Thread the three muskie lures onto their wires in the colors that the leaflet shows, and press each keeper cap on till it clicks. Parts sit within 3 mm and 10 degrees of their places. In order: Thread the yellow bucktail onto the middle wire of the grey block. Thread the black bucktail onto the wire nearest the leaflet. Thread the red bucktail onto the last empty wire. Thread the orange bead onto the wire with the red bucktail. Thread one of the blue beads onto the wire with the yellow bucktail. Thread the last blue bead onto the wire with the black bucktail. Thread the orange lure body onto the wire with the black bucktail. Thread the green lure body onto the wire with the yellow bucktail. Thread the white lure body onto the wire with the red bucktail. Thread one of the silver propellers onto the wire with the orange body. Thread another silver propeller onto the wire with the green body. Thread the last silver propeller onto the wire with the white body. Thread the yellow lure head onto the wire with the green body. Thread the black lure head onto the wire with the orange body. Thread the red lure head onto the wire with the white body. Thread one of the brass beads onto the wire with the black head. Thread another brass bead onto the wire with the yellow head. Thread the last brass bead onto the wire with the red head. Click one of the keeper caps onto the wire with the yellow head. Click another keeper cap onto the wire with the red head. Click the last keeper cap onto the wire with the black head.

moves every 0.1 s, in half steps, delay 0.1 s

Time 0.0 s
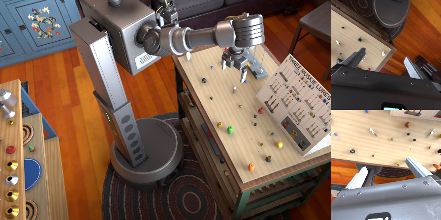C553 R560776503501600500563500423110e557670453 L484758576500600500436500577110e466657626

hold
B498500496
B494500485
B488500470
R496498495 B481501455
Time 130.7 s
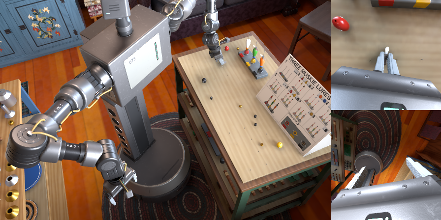C553 R434784362500600500435500424110e385678356 L562838587537593503509500400011e543717619

L500484500
Re500500500 L502468499500502500500e476476516
L504454501500506500500e466462519
L516438505500518500500e453448525
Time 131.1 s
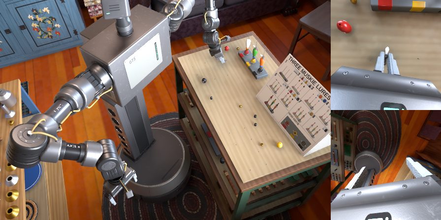C553 R434784362500600500435500424110e385678356 L562832587537593503507500400011e538712622

L528426508500530500500
L534426508500538500500
L535434510500540500500
L536440510500540500500
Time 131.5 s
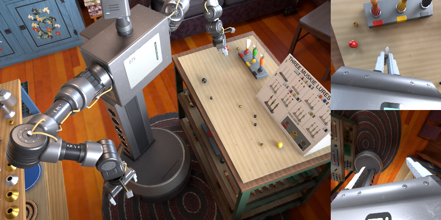C553 R434784362500600500435500424110e385678356 L568817589537593494482500402011e527701628

L536442510498540501500
L536442510498540501500
L535442510500540500500
L535444510500540500500
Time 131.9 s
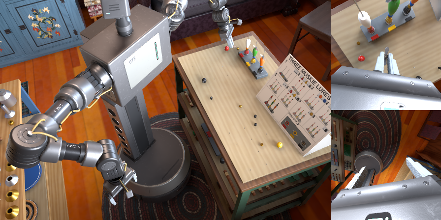C553 R434784362500600500435500424110e385678356 L576805590533593483455500411011e520693628

L535444510500540500500
L535446510500540500500
L535446512500540500500
L537446512500540500500e505488494
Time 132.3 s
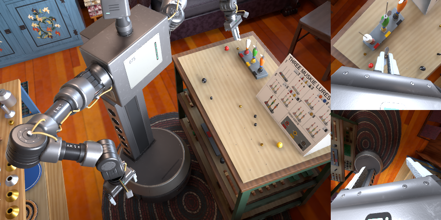C553 R434784362500600500435500424110e385678356 L583793593527593474431500428011e520687627

L537450512500538500500e512490492
L541452512500540500500
L544458514500540500500
L551476518500540500500
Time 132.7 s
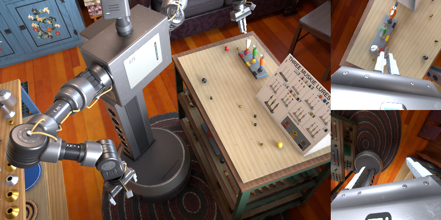C553 R434784362500600500435500424110e385678356 L591783595518593467413500451011e524685625

L554494519500538500500
L540520515500526500500
L524536509500514500500
L509530503
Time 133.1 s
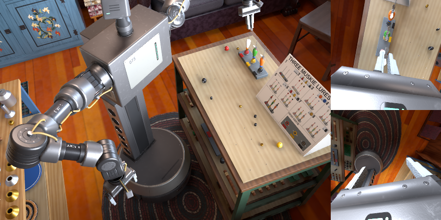C553 R434784362500600500435500424110e385678356 L600786598511593464405499469011e535689621

L501514502
L498504501
hold
hold
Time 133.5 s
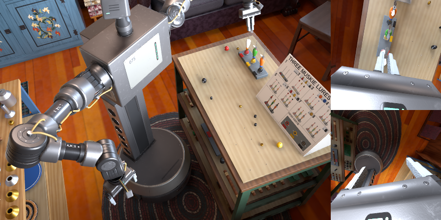C553 R434784362500600500435500424110e385678356 L600788598511593464405500469011e536690620

hold
L500502500
L498504501
L498506499499502498500
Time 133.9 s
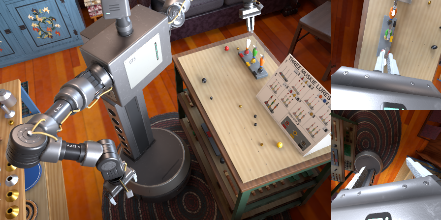C553 R434784362500600500435500424110e385678356 L600788599511593464405500469011e536690620

L499510498
L500512500
L501510502
L500504500
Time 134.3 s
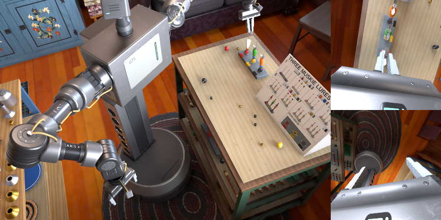C553 R434784362500600500435500424110e385678356 L600790598512593464405500470011e536691621

hold
hold
hold
L500514500
L500530500
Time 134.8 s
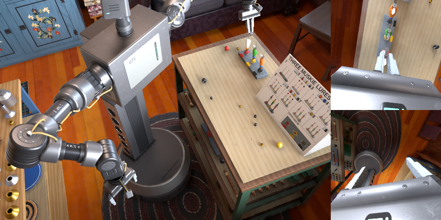C553 R434784362500600500435500424110e385678356 L600790598512593464405500470011e536692621

L500550500
L501560502
L501550502
L500534500
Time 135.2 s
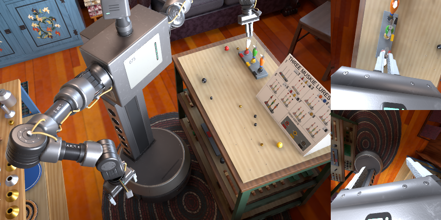C553 R434784362500600500435500424110e385678356 L600801598511592464405500470011e540697620

L500518500
L499510498502500499513
L500504500
hold
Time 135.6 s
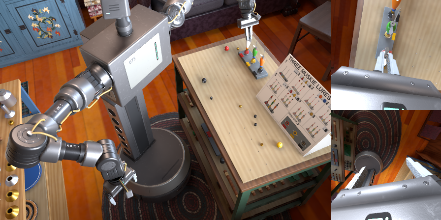C553 R434784362500600500435500424110e385678356 L600805598512593464405501470019e541699619

hold
hold
hold
L500492500
L500484500
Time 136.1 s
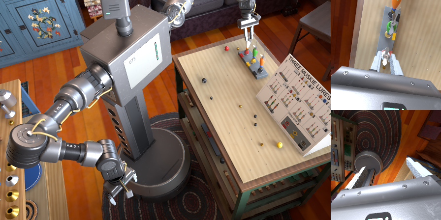C553 R434784362500600500435500424110e385678356 L600804598512593465405501470024e541699619

L501470496500498500500
L501456489498498501500
L505438469498494501500e481476506
L508428445496488499518e477476507
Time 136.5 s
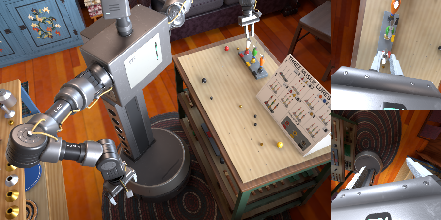C553 R434784362500600500435500424110e385678356 L601796596512593464405500468024e538694620

L506434419496486499500e483482505
L506452402498484499500e494494502
L505476392498484499500
L505494388498486499500
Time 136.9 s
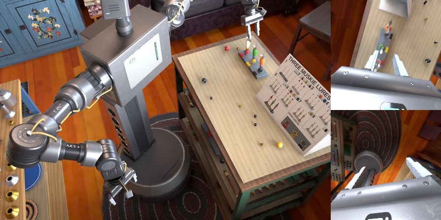C553 R434784362500600500435500424110e385678356 L602785577518592464409501457042e536693621

L505508388498488501500
L506518389498488501500
L505524388500488500500
L504528390500488500500
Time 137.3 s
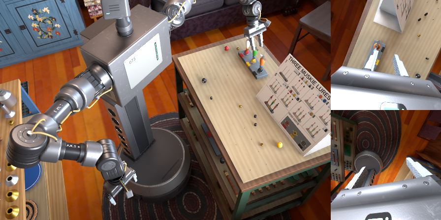C553 R434784362500600500435500424110e385678356 L603788553521591465414500449042e545702617

L506528389501488502500
L508528389501490502500
L510528388502490501500
L510526390502490499500
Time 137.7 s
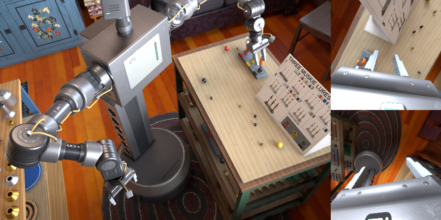C553 R434784362500600500435500424110e385678356 L604795528523592468419500442042e559720605

L510524390502490501500e562576410
L510524390502490501500e559564400
L512524390502488501500e555552393
L512524390502488501500e552528390
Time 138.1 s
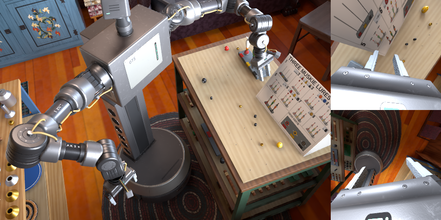C553 R434784362500600500435500424110e385678356 L606799508524593471423500437042e571734585

L514520389502488501500e546514392
L515516391500490500500e539504390
L512516390499490498500e530510393
L513516392499488496500e522514393
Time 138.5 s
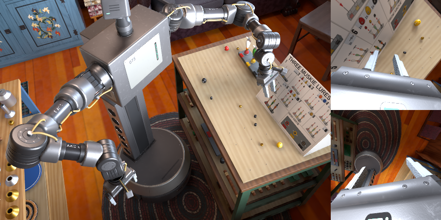C553 R434784362500600500435500424110e385678356 L609804482526593473429500430042e579736562

L513518392499488496500
L512520390498486499500
L512524390498488499500
L512528390497488497500
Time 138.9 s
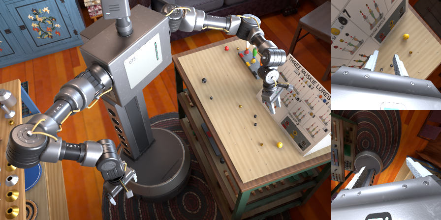C553 R434784362500600500435500424110e385678356 L611808462529592475434500425042e580739539

L511534392499488496500
L509538399499486498500
L508546410499488498500
L507550427497490497500
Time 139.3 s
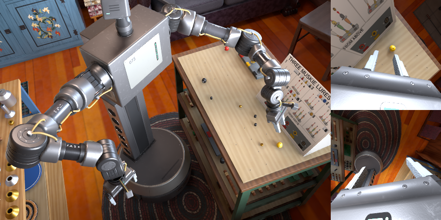C553 R434784362500600500435500424110e385678356 L613817438533592477442500419042e575742515

L504552457
L503548482
L501536498
L500520500500500500500
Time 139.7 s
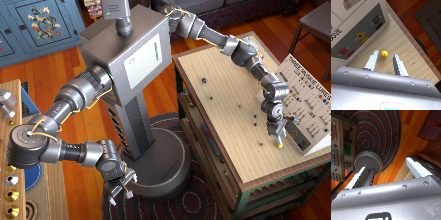C553 R434784362500600500435500424110e385678356 L613825434534591477443500418042e571747507

hold
hold
hold
L501500502
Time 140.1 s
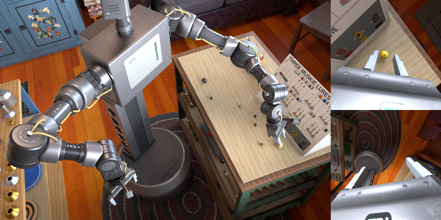C553 R434784362500600500435500424110e385678356 L613825434534591477443500418042e571747507

hold
hold
L500512500
L500526500
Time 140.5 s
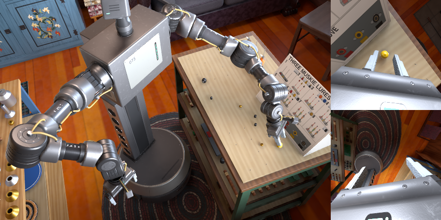C553 R434784362500600500435500424110e385678356 L613827434534591477443500418042e571747507

L501542502500502500500
L502546501
L500540500
L499528498
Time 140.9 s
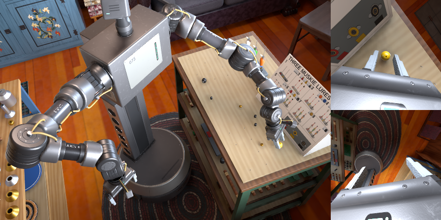C553 R434784362500600500435500424110e385678356 L614835434533591477443500418042e568751505

L498516501
L498508501
L500502500
hold
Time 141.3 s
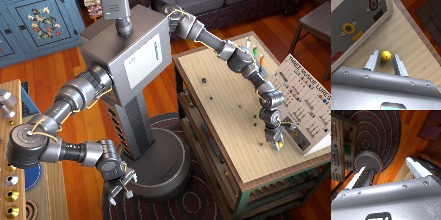C553 R434784362500600500435500424110e385678356 L614837434534591477443500418042e567752504

L500500500
L500500500500500500480
hold
hold
hold
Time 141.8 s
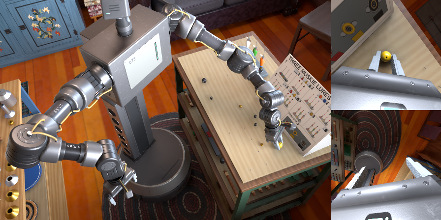C553 R434784362500600500435500424110e385678356 L614837434534591477443500418026e567752504

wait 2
L500492500
L498484501
L500470506
L497460518
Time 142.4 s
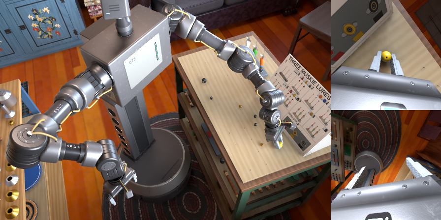C553 R434784362500600500435500424110e385678356 L613835434534591477443500418026e569751506

L492450550
L487448579500504500500e537490606
L488448598501508502500e532490620
L488450604501510502500
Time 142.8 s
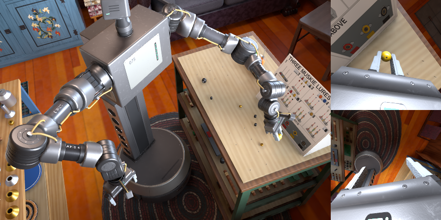C553 R434784362500600500435500424110e385678356 L612825445534591476441500419026e576749525

L489452602501514502500
L492452603501516502500
L492452605501520502500
L492454605501524502500
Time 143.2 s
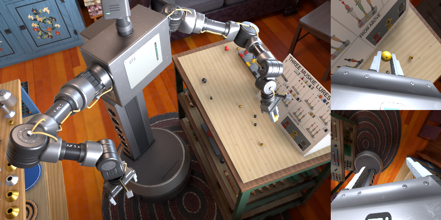C553 R434784362500600500435500424110e385678356 L610814466531591473434500425026e579743548

L495454606501524502500
L496454604501524502500
L496454604501526502500
L494454604500526500500
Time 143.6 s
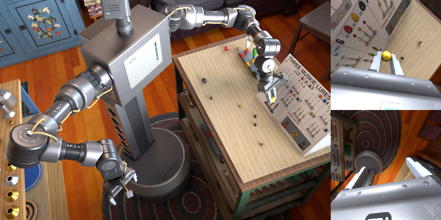C553 R434784362500600500435500424110e385678356 L609805488526591468422500438026e576735571

L495454606500526500500
L495454606501524502500
L496454604499524502500
L496456604498526501500
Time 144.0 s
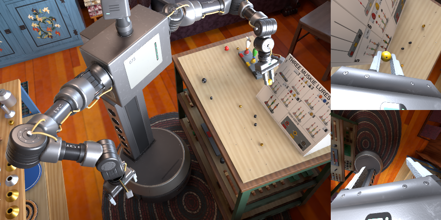C553 R434784362500600500435500424110e385678356 L609795510520591464412500452026e569725591

L494460604500526500500
L495462606501524502500
L495464608501524502500
L494468611500524500500
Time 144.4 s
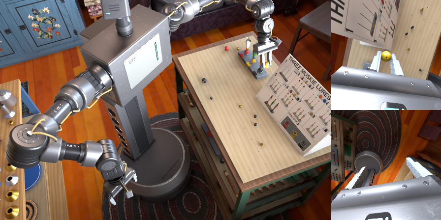C553 R434784362500600500435500424110e385678356 L608787531513591461405500469026e558716606

L493474609500524500500
L494480611500524500500
L496488610500524500500
L495496614500524500500
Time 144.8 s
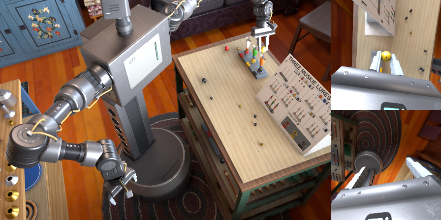C553 R434784362500600500435500424110e385678356 L607782554506591459401500486026e549709614

L494502611502524499500
L496508602502522499500
L498524568502514499500
L499536532501508502500
